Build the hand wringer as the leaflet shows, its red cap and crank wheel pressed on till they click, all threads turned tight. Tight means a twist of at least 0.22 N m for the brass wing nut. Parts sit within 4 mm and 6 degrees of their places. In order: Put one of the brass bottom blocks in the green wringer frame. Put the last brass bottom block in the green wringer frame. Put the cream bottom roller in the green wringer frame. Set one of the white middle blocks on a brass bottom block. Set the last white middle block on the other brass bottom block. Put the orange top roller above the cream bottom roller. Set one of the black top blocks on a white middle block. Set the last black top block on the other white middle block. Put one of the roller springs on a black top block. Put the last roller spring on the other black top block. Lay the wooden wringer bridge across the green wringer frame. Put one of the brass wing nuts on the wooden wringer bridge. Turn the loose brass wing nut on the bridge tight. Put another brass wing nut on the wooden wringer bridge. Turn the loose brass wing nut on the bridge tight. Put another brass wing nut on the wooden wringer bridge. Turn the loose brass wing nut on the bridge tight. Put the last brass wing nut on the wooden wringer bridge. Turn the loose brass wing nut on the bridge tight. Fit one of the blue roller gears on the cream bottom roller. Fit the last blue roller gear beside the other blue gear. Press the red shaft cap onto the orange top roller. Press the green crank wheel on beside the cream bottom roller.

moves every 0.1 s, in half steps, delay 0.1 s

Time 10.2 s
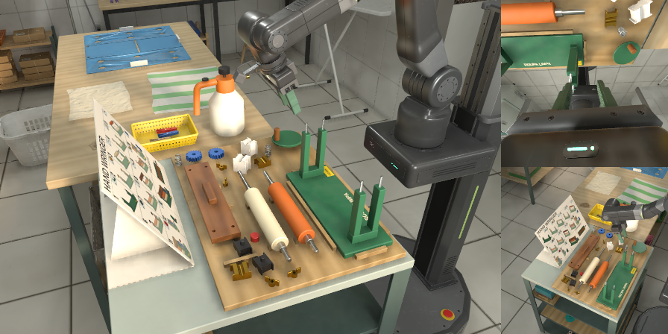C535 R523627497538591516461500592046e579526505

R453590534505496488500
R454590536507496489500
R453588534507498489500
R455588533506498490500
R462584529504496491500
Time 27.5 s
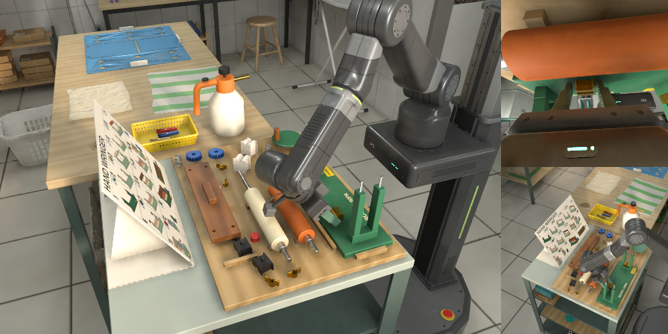C535 R547675446561577521467500594044e564558464

R502498503
hold
R501498502500500500460
R501498502500500500460
R501498502500500500460
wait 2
R502498503500500500469
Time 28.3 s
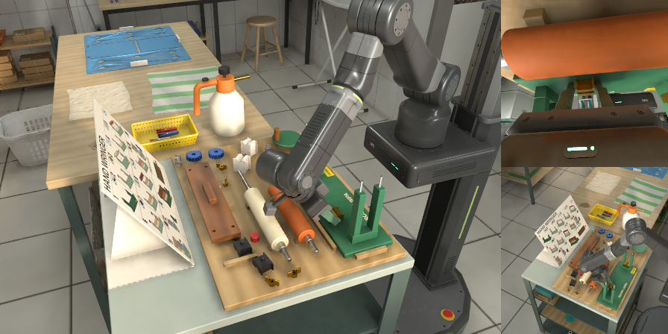C535 R547674446560577521468500595031e564558464

hold
hold
R501486502
R501466502
R501442502
R503418501
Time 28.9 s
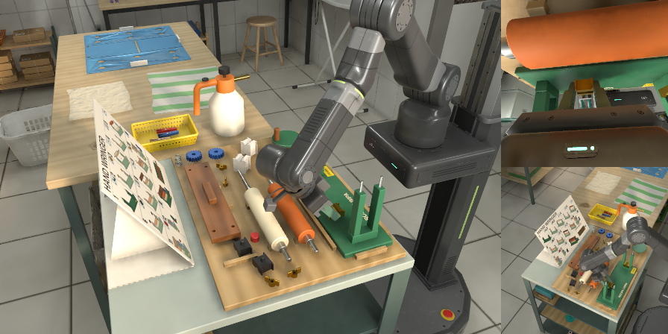C535 R547671446560577521468499595031e565556465

R503406498
R503400498
R505400497499500498500
R507398496
R515402486
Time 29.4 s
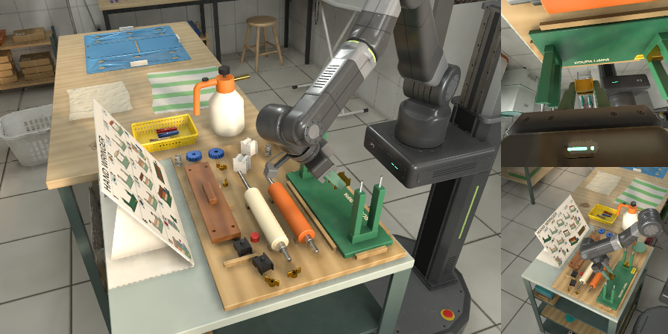C535 R548644445560577520468500595031e573543473

R525410471
R538434454
R552464439
R552498439
R537526457
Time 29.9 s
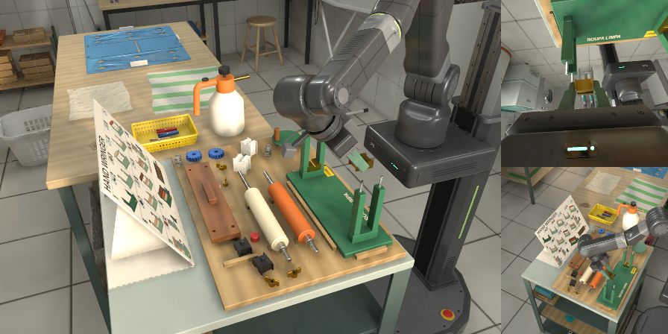C535 R558627433560577521468500595031e583536475

R520538479
R509538495
R503528501
hold
hold
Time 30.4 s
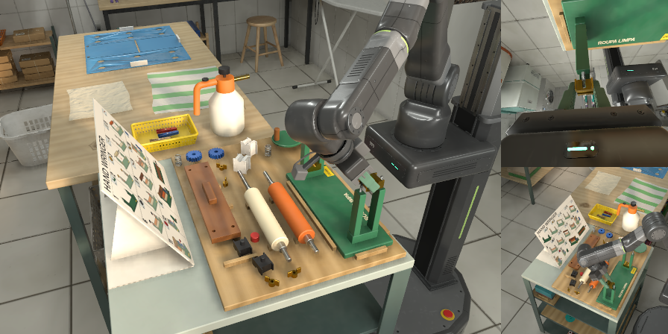C535 R561636428561577521468500595031e583540469

hold
R502506503500498500500
R502518503
R502532503500498500500
R502544503
R502558503
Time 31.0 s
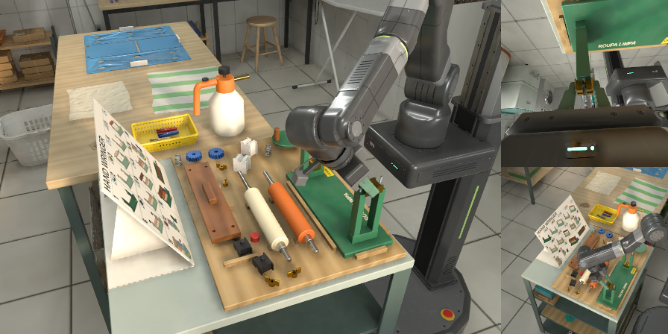C535 R561640428560577521467500594031e582542468

R502572503
R499578503
R500576504
R502562503
R501548502
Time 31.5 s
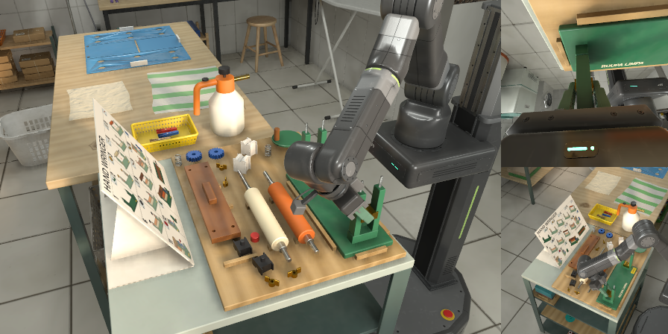C535 R561660428560577522467500594031e577551460

R501532502
R502520503
R502508503
hold
hold
